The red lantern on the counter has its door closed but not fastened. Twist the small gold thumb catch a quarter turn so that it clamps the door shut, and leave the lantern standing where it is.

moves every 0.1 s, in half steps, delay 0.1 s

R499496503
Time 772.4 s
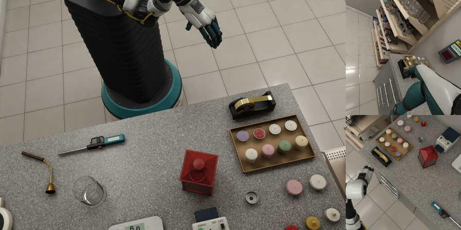C561 R509691423500600500583500444096t515488623i521606624m504606625r487607622l472604602e458705471

hold
Ri501500500r500489501l500498501
Ri502500500m501500500r500458494l502476507
Rm502500500r502437467l506446496
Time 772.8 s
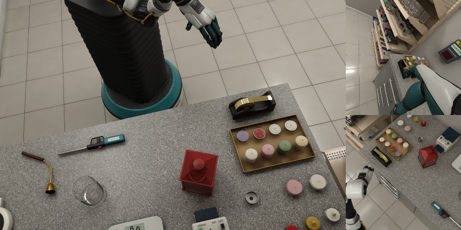C561 R509691423500600500583500444096t515488623i522605624m504606625r487598623l472602604e458705471

Rm502500500r503451448l507440468
Ri501500500r502479458l505464455
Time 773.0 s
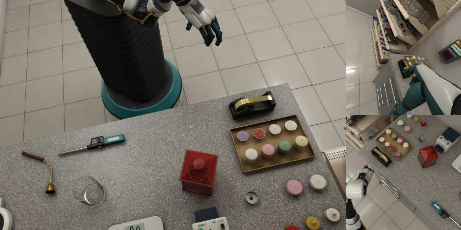C561 R509691423500600500583500444096t515488623i523606624m506606625r489542589l477548596e458705471

Rl501490466
hold
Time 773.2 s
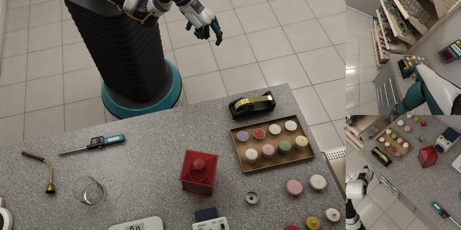C561 R509691423500600500583500444096t515488623i523605624m506606625r490539572l479538569e458705471

Rt500501500i500499500m500499500r500501495l500501494
R499502496494498502500t500512501i500485501m500488500
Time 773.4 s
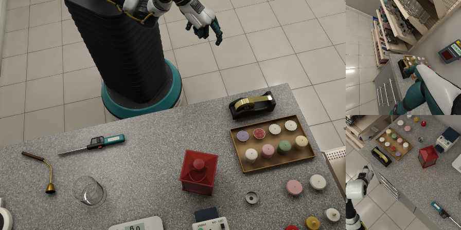C561 R509691423500600500583500444096t515488623i524605624m506606625r490540569l478538562e458705471

R499510481489494505500t500512501i500485501
R498520461481488511500t500514501i500488500m500488500
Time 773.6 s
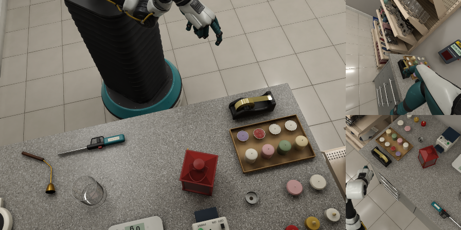C561 R509692421499600497584499446082t515498624i524592626m506597625r490540566l478539560e458705470

R494526441472484516500t500513500i500489500m500488500
R493530432466482518500t500513500i500488500m500488500
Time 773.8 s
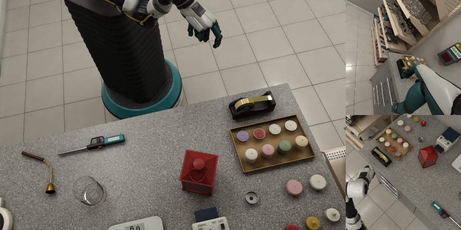C561 R508695415494599488587499451068t515505625i524587625m506590625r490540566l478539560e457706468

R495530431465482519500t500513500i500488500m500488500
R493528432466482521500t500511500i500488500m500488500
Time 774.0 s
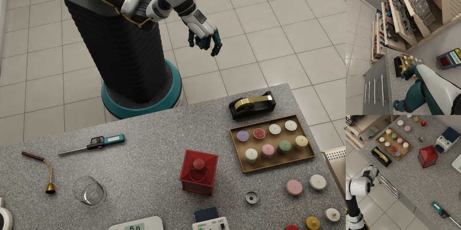C561 R508697408489597478589500455055t515511624i524580625m506584625r490540566l478539560e455708466

R493526432466480521500t500510500i500488500m500488500
R491526433466480521500t500509500i500489500m500488500
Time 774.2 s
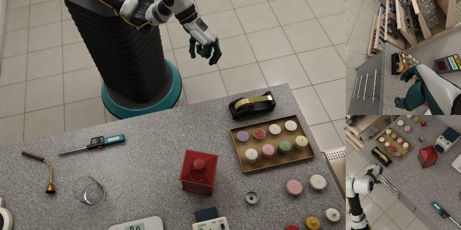C561 R507701399483591463593502463037t515520624i524571626m506574625r490540566l478539560e453709464

R491526436467480520500t500510500i500494500m500489500
R489526437467480522500t500503500i500496500m500494500
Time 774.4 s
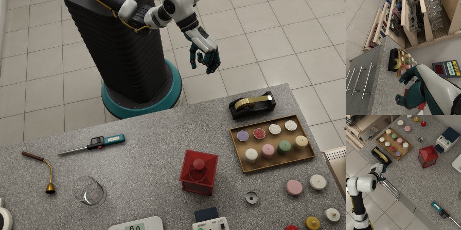C561 R506703393480587454594504467028t515524625i524566626m506568626r490540566l478539560e451711463

R489528437468480524500t500504500m500497500
R489528440468482524500t500502499i500498499m500498499
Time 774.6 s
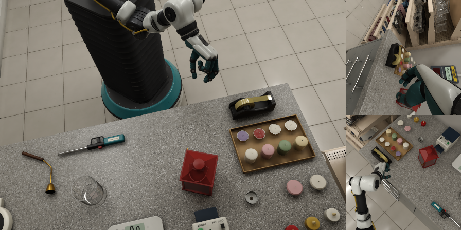C561 R504707384476577441596511475022t515527625i524563626m506564626r490540566l478539560e449712461

R490526442470480523500t501508498i499496499m500496498r500500498l501500498
R489526445470480523500t500502500i500501500m501500500r501500500l501500500
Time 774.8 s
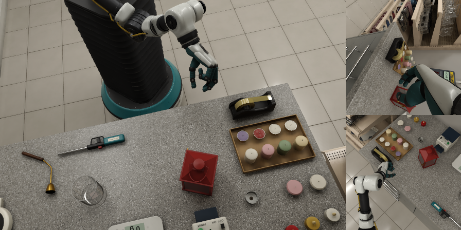C561 R503709377474568431597516480016t515530624i523562625m506562625r490540566l479539559e447714460

R488524446468480524500m500501501r500500501
R486524447469480526500r500500501l500500501
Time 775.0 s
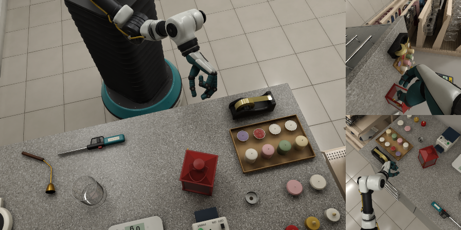C561 R502712371474558423596523484017t515531624i523563625m506563625r491540566l479539559e445716458

R486526447471480525500
R485524450471482525500
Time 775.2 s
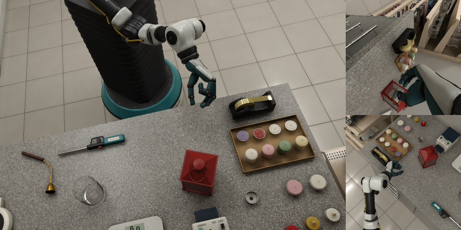C561 R501714365475547416595530489018t515530624i524564625m506563625r490540566l479539560e443717457

R484524451469480526500
R484522451470480527500
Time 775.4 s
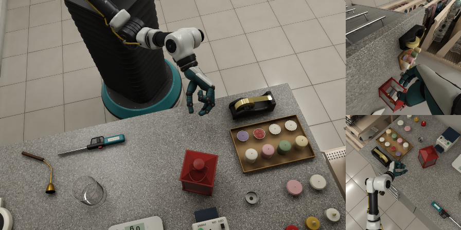C561 R500716361476539411593536490018t515530624i524564625m506563625r490540566l479539560e440719456

R482522452472480526500
R484520458473482525500
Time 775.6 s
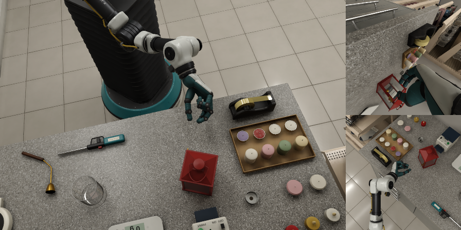C561 R498719354480525405589546493018t515530624i524564625m506563625r490540566l479539560e437721454

R485516467476484521500
R488512475481488518500
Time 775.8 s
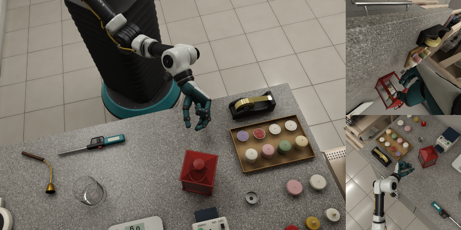C561 R497720351483517403586551494018t515530624i524564625m506563625r490540566l479539560e435722453

R492508484486492512500
R494502492493494507500
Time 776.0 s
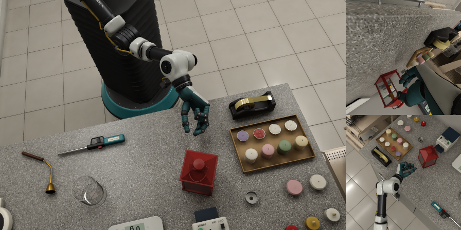C561 R496722348486510401583555494018t515530624i524564625m506563625r490540566l479539560e434723452

hold
hold
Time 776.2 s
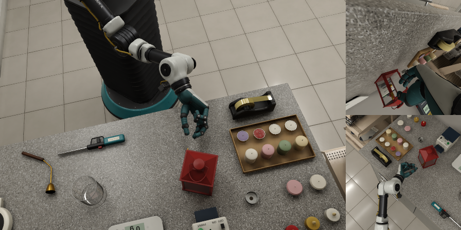C561 R495722347488508401582557495018t515530624i524564625m506563625r490540566l479539560e433723452

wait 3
R499494506
R499492506
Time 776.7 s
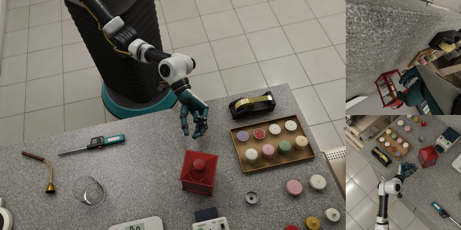C561 R495722347488508401582557495018t515530624i524564625m506563625r490540566l479539560e433723452

R499492506
hold
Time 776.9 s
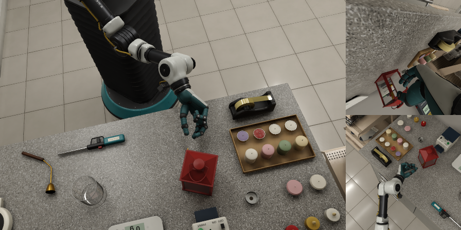C561 R495722347488508401582557495018t515530624i524564625m506563625r490540566l479539560e433723452

hold
hold
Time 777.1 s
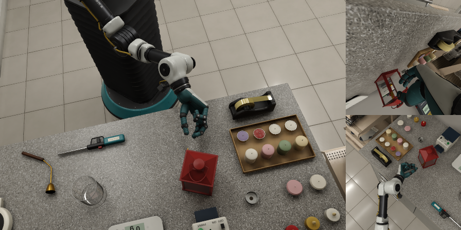C561 R495722347488508401582557495018t515530624i524564625m506563625r490540566l479539560e433723452

hold
R499494503
Re502504496
Re504510495
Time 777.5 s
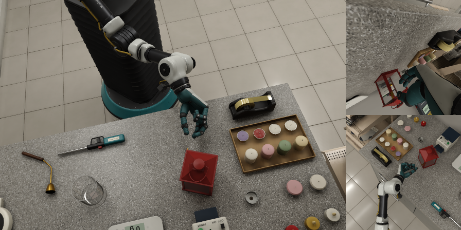C561 R495721347488508401582557495018t515530624i524564625m506563625r490540566l479539560e433723452

R499496503e504516495
Re506518494
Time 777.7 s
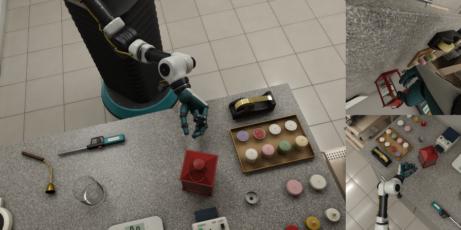C561 R495722347488508401582557495018t515530624i524564625m506563625r490540566l479539560e434725452

R499492503e506520491
Re508524490
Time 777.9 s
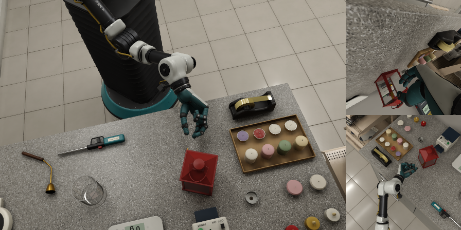C561 R495722347488508401582557495018t515530624i524564625m506563625r490540566l479539560e434727451

R499492503e508526490
Re509530489
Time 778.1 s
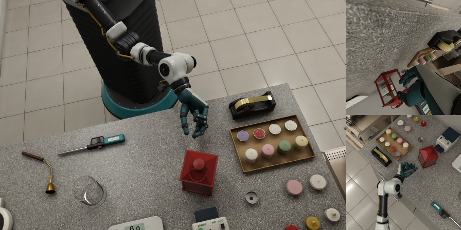C561 R495722347488508401582557495018t515530624i524564625m506563625r490540566l479539560e435730450

Re511530488
Re513534487
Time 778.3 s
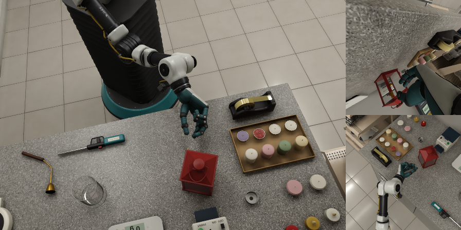C561 R495721347488508401582557495018t515530624i524564625m506563625r490540566l479539560e436733449

Re514534486
R498492504e516536484
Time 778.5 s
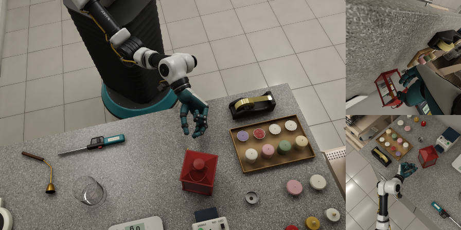C561 R495722347488508401582557495018t515530624i524564625m506563625r490540566l479539560e438737448

R499490503499500498500e516534484
R499492503e518532483
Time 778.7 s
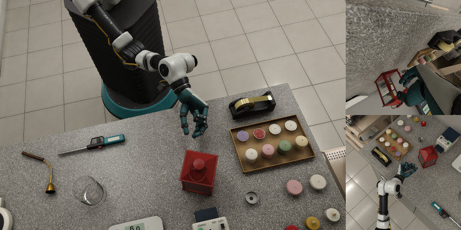C561 R495721347488508401582557495018t515530624i524564625m506563625r490540566l479539560e439741446

Re518532483
Re519532482
